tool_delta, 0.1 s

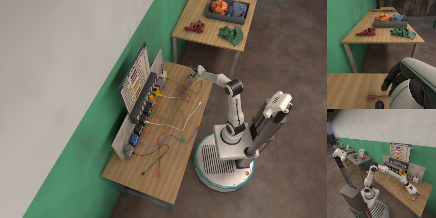R 177 1708 1356, -49 84 24, 58 10 81, 14, tips 24 41 155, 24 92 156, 9 61 105, -14 57 94, -30 55 84. Base. Camera 1819, -5 87 50, 100 5 0

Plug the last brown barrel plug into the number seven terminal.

R481527536501498504499t500500500i500500500m500500500r500500500l500500500 B500500500
